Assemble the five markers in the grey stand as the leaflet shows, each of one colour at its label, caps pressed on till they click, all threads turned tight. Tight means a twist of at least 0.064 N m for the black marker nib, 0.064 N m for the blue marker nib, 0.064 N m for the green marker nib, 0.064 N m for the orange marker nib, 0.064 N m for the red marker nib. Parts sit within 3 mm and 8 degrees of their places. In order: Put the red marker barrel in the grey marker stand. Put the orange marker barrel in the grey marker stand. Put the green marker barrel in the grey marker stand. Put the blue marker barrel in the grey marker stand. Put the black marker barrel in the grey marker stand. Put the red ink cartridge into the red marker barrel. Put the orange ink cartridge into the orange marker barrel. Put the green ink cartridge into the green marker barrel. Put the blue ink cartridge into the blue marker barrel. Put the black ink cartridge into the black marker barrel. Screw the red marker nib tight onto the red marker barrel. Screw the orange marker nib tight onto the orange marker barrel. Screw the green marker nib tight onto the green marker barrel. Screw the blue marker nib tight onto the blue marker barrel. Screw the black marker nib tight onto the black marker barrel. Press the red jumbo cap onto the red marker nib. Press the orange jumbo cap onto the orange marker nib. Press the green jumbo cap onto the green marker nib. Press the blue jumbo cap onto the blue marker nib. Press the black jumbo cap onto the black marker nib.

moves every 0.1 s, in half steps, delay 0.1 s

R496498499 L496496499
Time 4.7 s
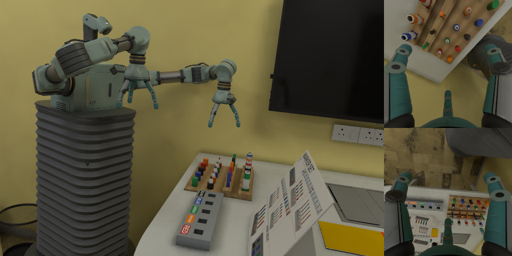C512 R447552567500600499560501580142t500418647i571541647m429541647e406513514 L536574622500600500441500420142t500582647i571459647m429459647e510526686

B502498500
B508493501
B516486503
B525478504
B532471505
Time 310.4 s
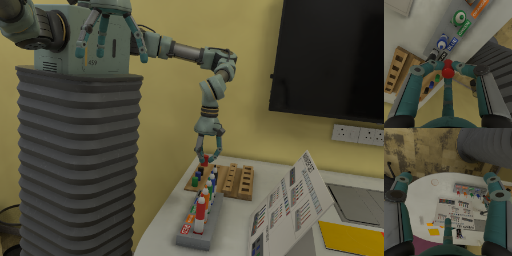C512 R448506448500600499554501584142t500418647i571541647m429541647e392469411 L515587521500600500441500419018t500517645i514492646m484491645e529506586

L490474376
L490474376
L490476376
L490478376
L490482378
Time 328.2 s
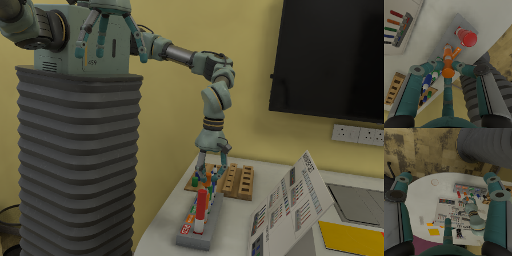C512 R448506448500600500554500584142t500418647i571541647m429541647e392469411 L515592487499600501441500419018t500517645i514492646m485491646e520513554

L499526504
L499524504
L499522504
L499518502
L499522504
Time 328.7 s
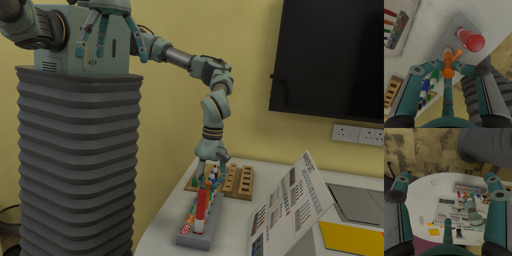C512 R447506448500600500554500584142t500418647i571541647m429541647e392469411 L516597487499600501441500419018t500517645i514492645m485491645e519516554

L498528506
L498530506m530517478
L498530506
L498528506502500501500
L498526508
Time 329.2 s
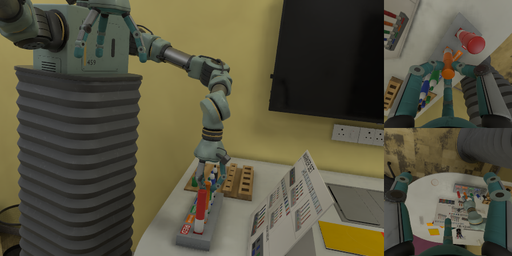C512 R447506448500600500554500584142t500418647i571541647m429541647e393469411 L516598486500600500441500419018t500517645i514492645m485491645e518517553

L498516508
L498506508
L498504508
hold
hold
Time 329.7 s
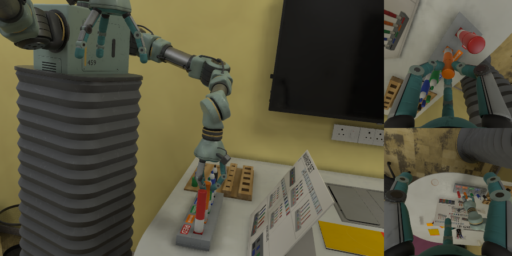C512 R448506448500600500554500584142t500418647i571541647m429541647e392469411 L516597487499600501441500419018t500517645i514492645m485491645e519516553

hold
L498502506t500487494i484510491m517510491
L498500506t500500499i499500500m501500500
Lt500501500i501499500m499499500
L499500504t500502500i502499500m498499500
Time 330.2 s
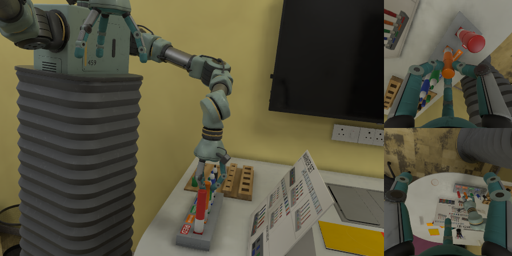C512 R448506448500600500554500584142t500418647i571541647m429541647e392469411 L516597487499600501441500419021t500519645i515491646m483490646e519516554

Lt500503500i502498500m497499500
L499496504t500508500i507496500m494496500
L497478503t500509501i508495501m493496501
L498454506i507496501
L499424512i504498501
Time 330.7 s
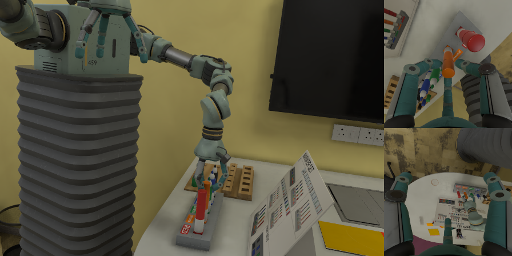C512 R448506448500600500554500584142t500418647i571541647m429541647e392469411 L515594487499600501441501419039t500528646i523486646m476486646e520514554

L499408527
L497424562i501500500
L492458598
L491498622
L492520627
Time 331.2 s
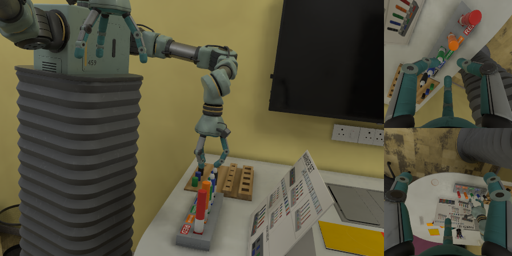C512 R448506448500600500554500584142t500418647i571541647m429541647e392469411 L515582502500600501441500419041t500529646i525486646m475486646e526505569

L492534627500500500500
L493536625
L491538624
L491538622
L491538622500500500500
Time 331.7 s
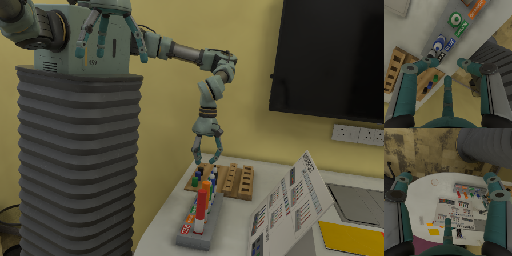C512 R448506448500600500554500584142t500418647i571541647m429541647e392469411 L513590531500600501441500419041t500529646i525486646m475486646e528509596

L493536623
L493538625
L491540622
L493548619
L493556610
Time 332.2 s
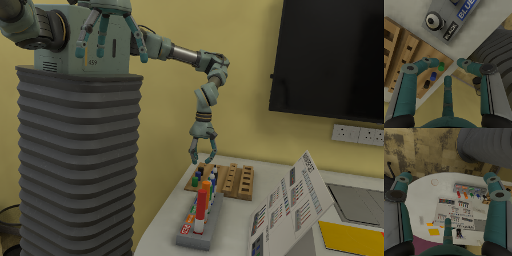C512 R448506448500600500554501584142t500418647i571541647m429541647e392469411 L512600559500600500441500419041t500529646i525486646m475486646e522511622

L494568592
L494574569
L497570541
L497558518
L496534505
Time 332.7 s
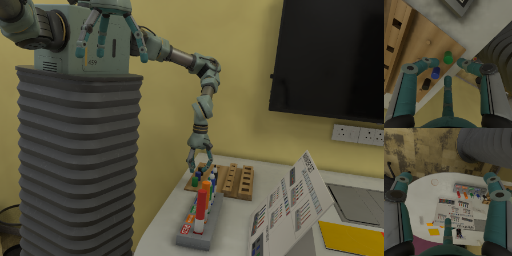C512 R448506448500600499554501584142t500418647i571541647m429541647e392469411 L512616574500600501441500419041t500529646i525486646m475486646e516517631

L498512499499500498500
hold
hold
hold
L498498501
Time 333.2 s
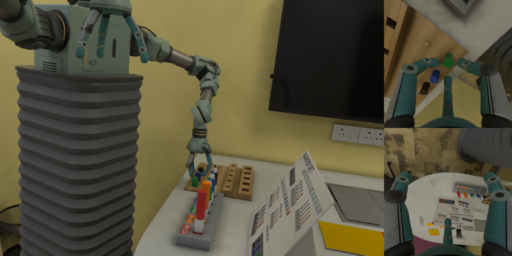C512 R448506448500600499554501584142t500418647i571541647m429541647e392469411 L512618573501600500441500419041t500529646i525486646m475486647e516518631

hold
hold
L496498499
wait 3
L498518499t500496500i497502500m503502500
L499536498t500495500i496502500m504502500
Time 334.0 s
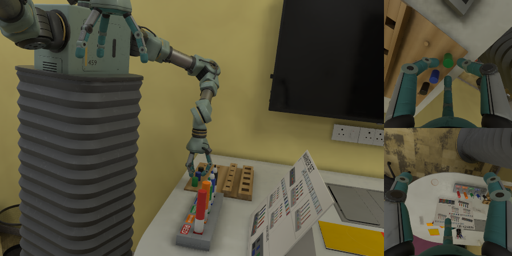C512 R448506448500600500554501584142t500418647i571541647m429541647e392469411 L511618573501600500441500419041t500529646i525486646m475486647e516519631

L498544499i496502500m504503500
L500534500500500500500t500495500i496502500m504503500
L499520502t500495500i496502500m504503500
Lt500495500i496502500m504502500
Lt500495500i496502500m504502500
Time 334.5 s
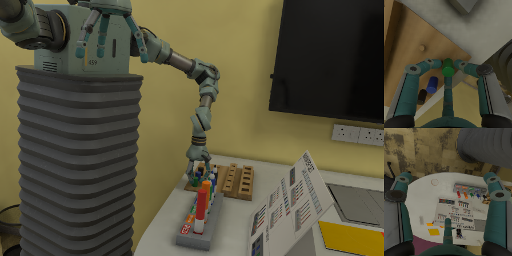C512 R448506448500600500554501584142t500418647i571541647m429541647e392469411 L512626573500600500441500419027t500521646i519489646m481489647e516523628

Lt500495500i496503500m504502500
Lt500498500i496503500m505502500
Lt500494497i492505496m508505496
L498498499t500484491i480512487m520512487
Lt500475484i469517476m530518476
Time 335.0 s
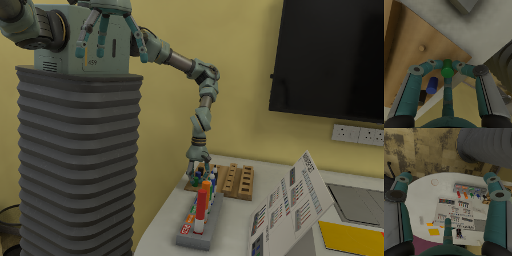C512 R448506448500600499554501584142t500418647i571541647m429541647e392469411 L511626573500600500441500419021t500518647i516491647m484491647e516523628

Lt500474484i469517475m531518475
Li469517477
Lm530518477
Lt500476485
hold
L498492501
L498474501
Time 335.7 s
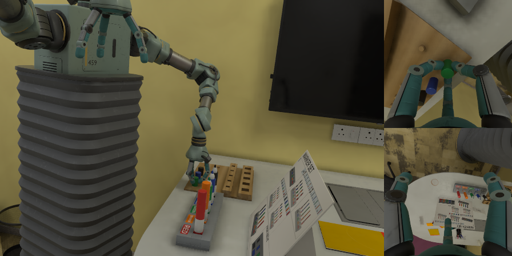C512 R448506448500600500554501584142t500418647i571541647m429541647e392469411 L511626573500600500441500419018t500516645i515491646m485491646e516523628

L498448499
L501418488
L501400473
L505398445
L506408421
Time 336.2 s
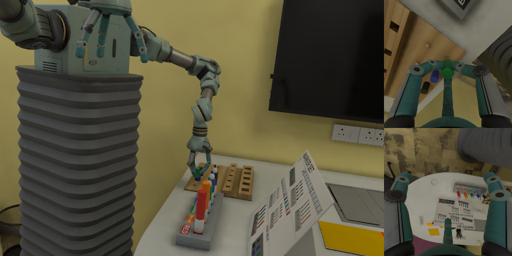C512 R448506448500600499554501584142t500418647i571541647m429541647e392469411 L512611570500600500441500419018t500516645i515491646m485491646e518515630

L509424396
L511438384
L512448381
L512450379
L512452381
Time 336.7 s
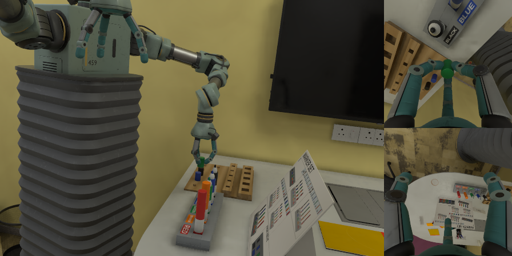C512 R448506448500600500554501584142t500418647i571541647m429541647e392469411 L515596546500600500441500419018t500516645i515491646m485491646e526512608

L512452381
L512454381
L512456381
L510466386
L509480396
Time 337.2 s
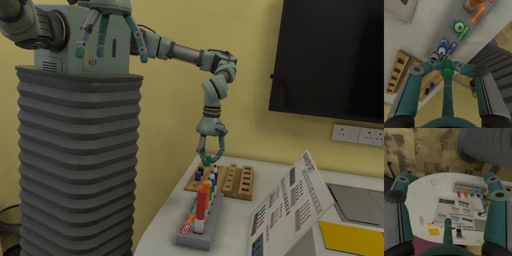C512 R448506448500600499554501584142t500418647i571541647m429541647e392469411 L518586517500600500441500419018t500516645i515491646m485491646e528508582

L508504423t500476486i469516477m530519476
L505520454
L501522482
hold
hold
